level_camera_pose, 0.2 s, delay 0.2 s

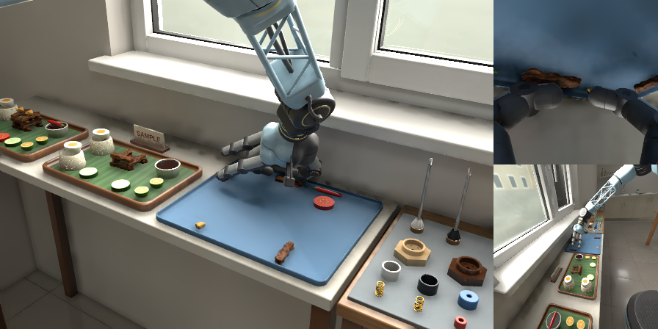R 78 513 962, -9 83 55, -99 -13 4, 25, tips 0 -25 158, 30 124 157, 0 23 160, -30 123 158. Camera 1336, 1 45 89, 100 -2 0
R520628490491583555401487504025t500500500i500500500m500500500r500500500

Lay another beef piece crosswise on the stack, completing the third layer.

R514629488491583555401487504026t500499501r500501499
